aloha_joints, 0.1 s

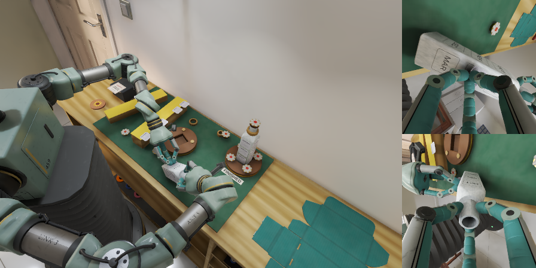R joints 91 34 -93 71 -72 95 -91, 537 -97 196, -29 65 -71, -4 -75 -67, 23, tips 0 -19 146, 17 11 145, -17 11 146. L joints 80 42 -91 120 -128 52 62, 488 22 128, 30 -63 -72, 92 -1 39, 1, tips 0 8 146, 9 -4 146, -7 -3 146. Torso joints 326. Base. Camera 492 -510 898, 14 65 -75, 99 -16 4
[1.403, 0.726, -1.593, 2.093, -2.235, 0.909, 1.091, 0.01, 0.000, 0.008, 0.146, 0.009, -0.004, 0.146, -0.007, -0.003, 0.146, 1.591, 0.585, -1.625, 1.237, -1.264, 1.652, -1.582, 0.16, 0.000, -0.019, 0.146, 0.017, 0.011, 0.145, -0.017, 0.011, 0.146, 0.326, 0.000, 0.000, 0.000]

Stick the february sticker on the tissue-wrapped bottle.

[1.405, 0.739, -1.590, 2.107, -2.232, 0.911, 1.089, 0.00, 0.000, 0.005, 0.145, 0.004, -0.002, 0.144, -0.003, -0.003, 0.145, 1.588, 0.583, -1.624, 1.241, -1.262, 1.649, -1.580, 0.06, 0.002, 0.000, 0.136, -0.005, -0.002, 0.132, 0.010, -0.004, 0.128, 0.326, 0.000, 0.000, 0.000]
